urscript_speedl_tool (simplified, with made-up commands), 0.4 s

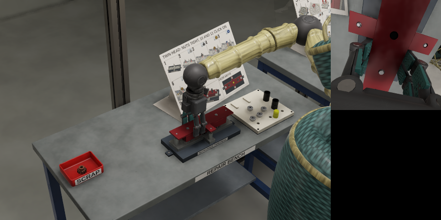R 106 1129 1387, 1 100 1, 59 0 -81, 57. Base. Camera 1211, 0 60 80, 100 0 0

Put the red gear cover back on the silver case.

speedl(in_tool([0.000, 0.001, 0.038, 0.00, 0.00, 0.00]), a=5)
rq_move(148)
set_base([0.000, 0.000, 0.000])
